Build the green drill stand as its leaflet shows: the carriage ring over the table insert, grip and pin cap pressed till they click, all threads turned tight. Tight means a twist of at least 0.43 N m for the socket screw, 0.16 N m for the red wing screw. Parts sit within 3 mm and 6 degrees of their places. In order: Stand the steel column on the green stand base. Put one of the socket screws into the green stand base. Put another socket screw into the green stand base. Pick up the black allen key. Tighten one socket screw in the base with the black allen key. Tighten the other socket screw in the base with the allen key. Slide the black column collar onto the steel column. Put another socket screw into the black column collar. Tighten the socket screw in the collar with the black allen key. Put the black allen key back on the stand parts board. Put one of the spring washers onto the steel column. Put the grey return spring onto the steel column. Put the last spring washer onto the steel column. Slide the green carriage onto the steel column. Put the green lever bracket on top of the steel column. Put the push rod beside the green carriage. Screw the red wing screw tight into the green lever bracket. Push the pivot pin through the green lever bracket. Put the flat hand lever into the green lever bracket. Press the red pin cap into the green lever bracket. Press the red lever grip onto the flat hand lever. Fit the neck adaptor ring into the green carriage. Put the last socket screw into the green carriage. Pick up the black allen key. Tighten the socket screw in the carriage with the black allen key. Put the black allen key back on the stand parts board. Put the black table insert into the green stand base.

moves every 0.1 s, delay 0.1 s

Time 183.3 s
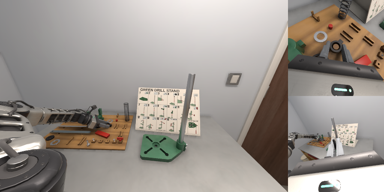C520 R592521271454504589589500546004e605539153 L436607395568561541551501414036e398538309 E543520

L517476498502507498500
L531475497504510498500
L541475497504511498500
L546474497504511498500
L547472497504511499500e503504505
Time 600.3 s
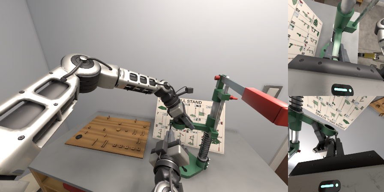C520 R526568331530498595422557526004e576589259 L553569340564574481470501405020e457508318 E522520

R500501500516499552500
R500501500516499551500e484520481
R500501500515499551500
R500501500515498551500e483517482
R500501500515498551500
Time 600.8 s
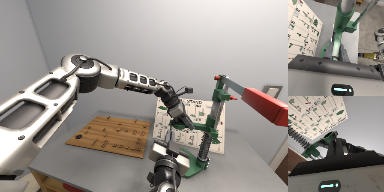C520 R526568330530497595412462527004e567601249 L553569340564574480470501405020e457508318 E522520

R500501500515499552500e480514482
R500502500515499552500
R500502500516499551500e479511482
R499502500516499551500
R499501500514499548500e478507485
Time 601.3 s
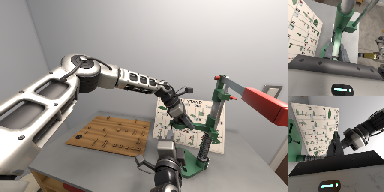C520 R526568330530497595483402503004e557608239 L553569340564574481470501405020e457508318 E522520

R499501500508499531500
hold
hold
hold
R499501497498500497500
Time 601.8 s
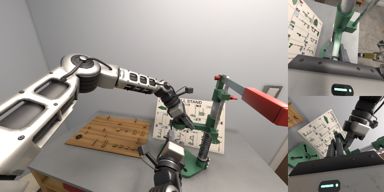C520 R526568330530498595528405489004e551610234 L553569340564574481470501405020e457508318 E522520

R498501495497500492500
R498501495492500475500
R499499498487500459500e519494515
R500498500485501451500
R500499501484501449500e522489520
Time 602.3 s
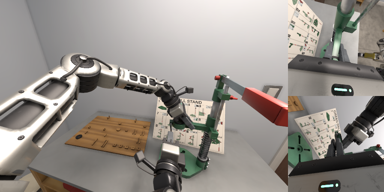C520 R525569329530498595494400500004e555609237 L553569340564575481470501405020e457508318 E522520

R500499501484501449500
R500499500484501450500e520486519
R500499500484501450500
R499499500484501450500e518483519
R499500501484501449500
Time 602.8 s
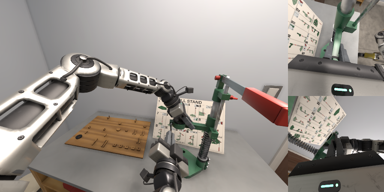C520 R525568329530498595417450525004e566602247 L553569340564575481470501405020e457508318 E522520

R500500501484501449500e516481519
R500500500484501450500
R499500500484501450500e514478519
R499500500484501449500
R500500501484501449500e512475519
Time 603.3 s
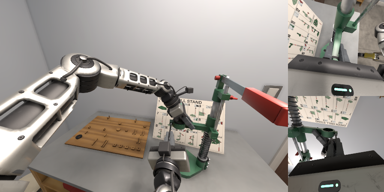C520 R525568329530498595420554526004e576589259 L553569340564575481470501405020e457508318 E522520

R500500501484501450500
R500500500484501450500e508472518
R500500500484501450500
R500500500484501450500
R500501500484501450500e503468516
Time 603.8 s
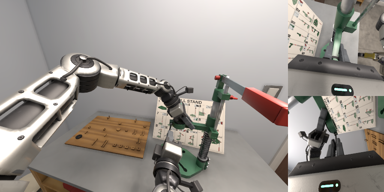C520 R525568329530498595490599505004e580578266 L553569340564575481470501405020e457508318 E522520

R500501500484501449500
R500500500484501449500
R500500500484501450500e496465514
R500500500484501450500
R500500500484501450500
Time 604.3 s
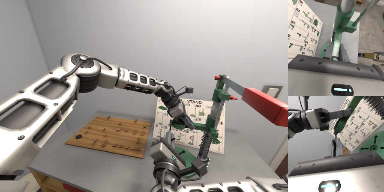C520 R525569329530498595574563478004e580560274 L553569340564575481470501405020e457508318 E522520

R500500500484501450500
R500499500484501450500
R501499500485501451500
R500500500486501456500
R500500500491501472500
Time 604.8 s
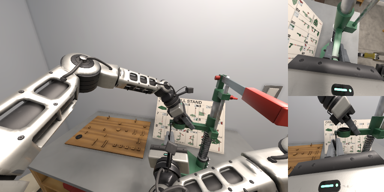C520 R525569329530498595591471471004e575541279 L553569340564575481470501405020e457508318 E522520

R500500500496501488500
hold
R500500500499500499500
hold
hold
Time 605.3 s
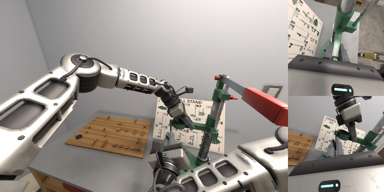C520 R525569329530498595579445474004e573536280 L553569340564575481470501405020e457508318 E522520

hold
R500499500
hold
R501499503
R502499505501500502500
R502499504503500509500
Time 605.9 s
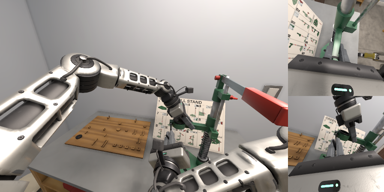C520 R526568330530498595579445474004e573536280 L553569340564575481470501405020e457508318 E522520

R501500502506500518500
R501500501508500524500e506513499
R501500501508500524500
R500500501505500516500
hold
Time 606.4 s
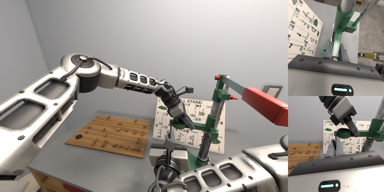C520 R526568330530498595593478470004e576541279 L553569340564575481470501405020e457508318 E522520

R500500500
hold
R500500500501500503500
R500500500507499520500
R500500500512499538500
R500500500515499546500
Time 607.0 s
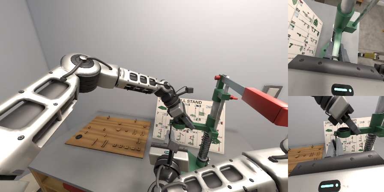C520 R526568330530498595595493470004e577545278 L553569340564575481470501405020e457508318 E522520

R500500501515500548500
R500499501515500548500
R500500500515499548500e504531489
R500500500515499548500
R500500500515499548500
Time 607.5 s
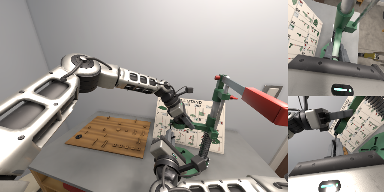C520 R526568331530498595562576482004e581563273 L553569340564575481470501405020e457508318 E522520

R500500500515500548500e498530486
R500500500515500548500
R500500500515499548500
R500500500515499548500e494527484
R500500500515499548500
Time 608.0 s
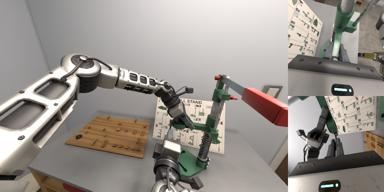C520 R526568331530498595469595512004e579583263 L553569340564574481470501405020e457508318 E522520

R500500500515500548500e490524485
R500500500515499548500
R501500500514499548500
R501500500514499548500e487521483
R500501500515499548500
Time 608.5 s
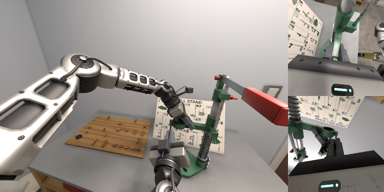C520 R526568331530498595412538528004e574593256 L553569340564574481470501405020e457508318 E522520

R500501500515500548500e484518483
R500501500513500545500
R500501500508499528500
R500501500503500510500
hold
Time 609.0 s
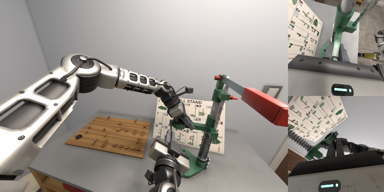C520 R526568331530497595413458526004e566602247 L553569340564574481470501405020e457508318 E522520

R500501500499500500500
R500501500500499502500
R500501500503499513500e497503497
R500501500506500523500
R500501500505500517500
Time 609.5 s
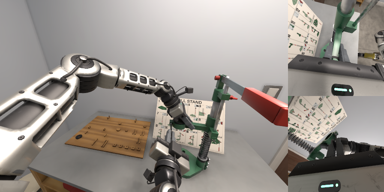C520 R526568331530498595417450525004e566603247 L553569340564574481470501405020e457508318 E522520

hold
R500500500499500501500
R500500500499500501500
R500500500500500503500
R500501500504500513500
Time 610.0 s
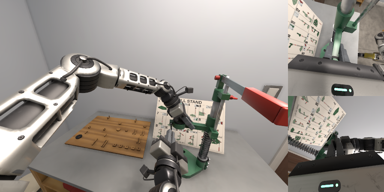C520 R526568331530498595426437522004e563604245 L553569340564574481470501405020e457508318 E522520

R500501500507499522500e492505493
R500501500505499517500
R500500500501500507500
hold
hold
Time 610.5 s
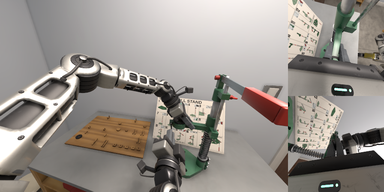C520 R526568331530498595442420517004e561606243 L553569340564574481470501405020e457508318 E522520

R500501500504499513500
R500501500507499524500e491505492
R500501500505500518500
hold
R500501500500500502500
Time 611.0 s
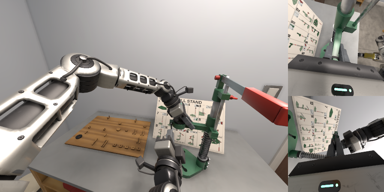C520 R526568331530497595460409510004e558607241 L553569340564575481470501405020e457508318 E522520

hold
R500501500499499502500
R500501500501499507500
R500501500502500511500
R500501500502500509500
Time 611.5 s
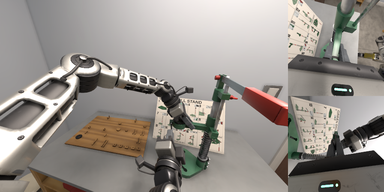C520 R526568331531497595468406507004e557608240 L553569340564575481470501405020e457508318 E522520

hold
hold
hold
R500501500500500507500
R500501500502499512500
R500501500502499510500
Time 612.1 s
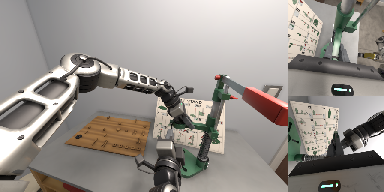C520 R526568331531497595473404506004e556608239 L553569340564575481470501405020e457508318 E522520

hold
hold
R501501500497500495500e503497504
R501501500495501489500
R500501498495501488500
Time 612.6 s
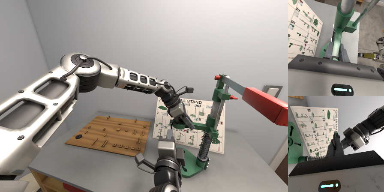C520 R526568331530497595476403504005e557608239 L554569340564575481470501404020e457508318 E522520

R498500495496500490500
R497500491497500494500
R497499489
R497499492
R499500497
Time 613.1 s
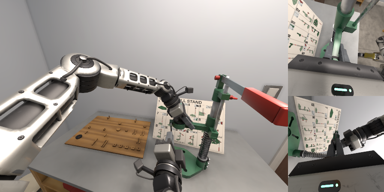C520 R525568327530498595462408510004e557608238 L553569340564575481470501405020e457508318 E522520

R499500499
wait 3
L500500500
L500500501500501500500
hold
hold
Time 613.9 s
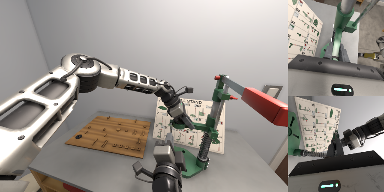C520 R525568326530498595462408510004e557608238 L553569340564575480469501405020e457509319 E522520

hold
L500500500500500500520
hold
hold
hold
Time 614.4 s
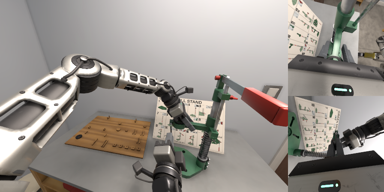C520 R525568326530498595462408510004e557608238 L553569340564575480469501405040e457509319 E522520

L497493501
L492483503
L487475504499500501500
L485474503499501502500
R500500500499498497500e508498503 L489480502
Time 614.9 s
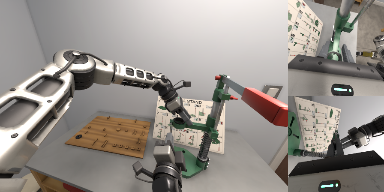C520 R525568326530498595462408510004e557608238 L549560341563575479469500405040e453505317 E522520

R499499500496493492500 L495491501499501501500
R498498500494489488500
R497498500494488486500
R497499500495488486500 L500500500
R497498500496488486500
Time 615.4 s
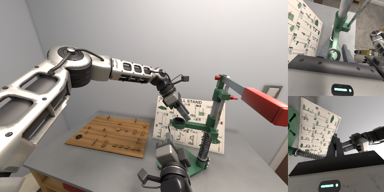C520 R523568326515502599444418510004e565607239 L547557342562576478468499405040e453504317 E522520

R497498500496488486500e528488507
R497498499497488486500
R497498499497487486500
R497499499498487486500
R497499499499487486500
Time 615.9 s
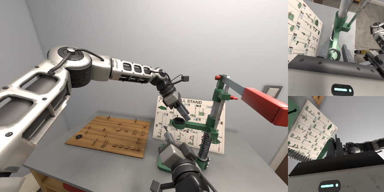C520 R522567326491507599422438497004e582599242 L547557342562576478468499405040e453504317 E522520

R497498499499487486500
R497498499500487487500e529477505
R497498498501487487500
R497498498501486487500
R497498498502486487500
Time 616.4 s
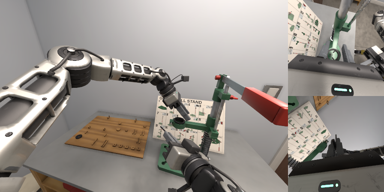C520 R520566325472511595412457479004e594589244 L547557342562576478468499405040e453504317 E522520

R497499498502487487500
R498499498503487487500
R498498498504486488500
R498498498504485488500
R497498498505486488500
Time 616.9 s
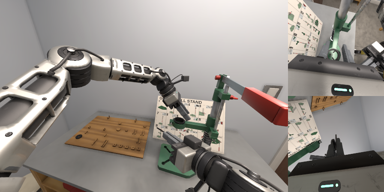C520 R519565324451516586413480454004e606576244 L547557342562576478468499405040e453504317 E522520

R498498498505486489500
R498498497506486489500
R498497497506485489500
R497498497507485490500
R498498498507486490500
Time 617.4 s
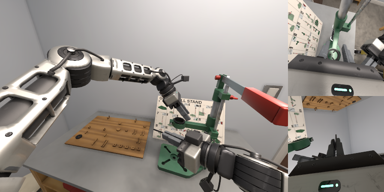C520 R517564322432519571429506430004e615555244 L547557342562576478468499405040e453504317 E522520

R498498498506489493500
hold
R500500500500499499500
hold
hold
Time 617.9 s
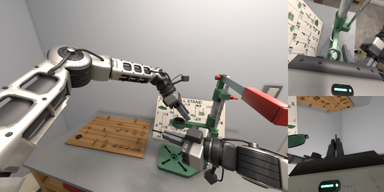C520 R517563322427521565437514424004e616547244 L547557342562576478468499405040e453504317 E522520

hold
R499499498504493497500 L500500500500500500476
R498498497508487493500
R498498497509486492500
R498498497509486492500
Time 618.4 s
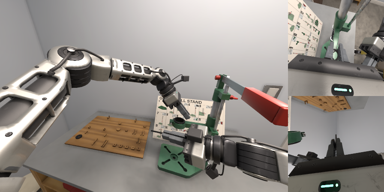C520 R516563321421521557448524418004e616539245 L547557342562576478468499405016e453504317 E522520

R499498496509485493500
R499498497509485494500e491476507
R498498497510485495500
R498498497509487495500
R500499498506492497500
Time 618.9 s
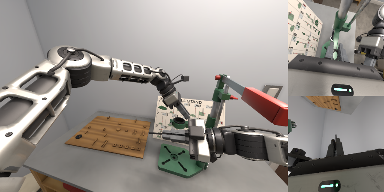C520 R516562319410522537475544414004e612524249 L547557342562576478468499405016e453504317 E522520

R500499499503496499500
hold
hold
hold
L498499499
L487493496497504505500e498499500
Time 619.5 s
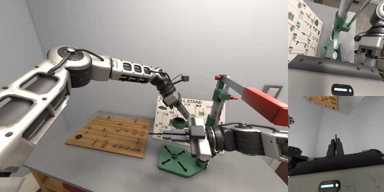C520 R516562319409523533481548414004e611523250 L547557342562576478468499405016e453504317 E522520

L475487493494507511500e499499500
L467487490492508514500
L463490487492509514500
L461493484492509514500e493498499
L461496483492509515500e492500500
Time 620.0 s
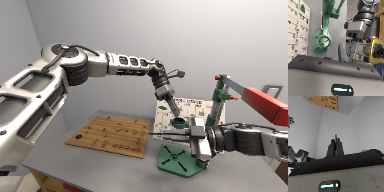C520 R516562319409523533481548414004e611523250 L532552337542583462458481411016e451503316 E522520

L462500481492509515500
L464503480492509515500
L470508480493509514500
L478511482493508513500
L488509488495506509500
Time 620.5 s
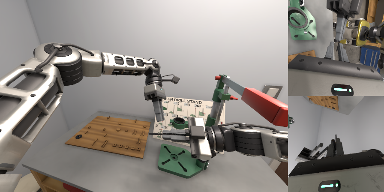C520 R516562319409523533481548414004e611523250 L514554327512584447453458423016e447502316 E522520

L495504495
L499501498
hold
L500500500
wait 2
L500508495501500501500
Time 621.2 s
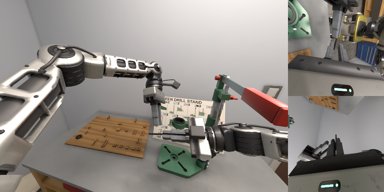C520 R516562319409523533481548414004e611523250 L512555324506582444452453426016e448503316 E522520

L500515491501500502500
L500517490
L500514491e495507504
L500508494e495506503
Le498503501
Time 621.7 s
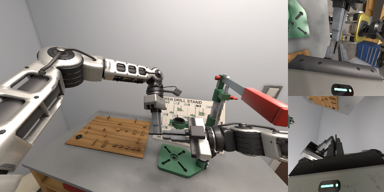C520 R516562319409523533481548414004e611523250 L512562320504583444453452426016e446505317 E522520

hold
hold
L500500500500500500484
hold
R500501500
